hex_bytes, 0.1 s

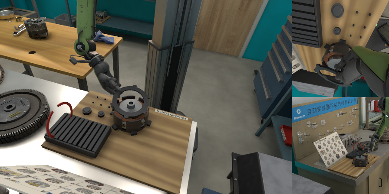R -75 467 556, 74 4 -67, 8 99 14, 0, tips 15 38 124, 24 53 125, 6 53 125, -10 43 56. Base. Camera 617, 5 66 75, 100 -7 0

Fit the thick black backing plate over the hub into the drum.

7AF83477A8407E2771FFF800800800800800800800800800800800800800800800
